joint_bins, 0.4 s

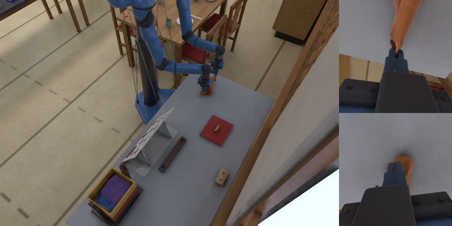R joints -18 10 92 2 -99 107, 485 -71 105, 3 5 -100, -100 -4 -3, 2. L joints -10 6 97 3 -100 -74, 476 135 106, 4 -6 -100, -99 -10 -3, 4. Torso joints 784. Base. Camera 957 -1233 1531, -33 48 -82, 83 56 0

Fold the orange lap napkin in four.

131 134 137 132 117 131 0 133 137 133 132 117 114 16 128 128 128 128
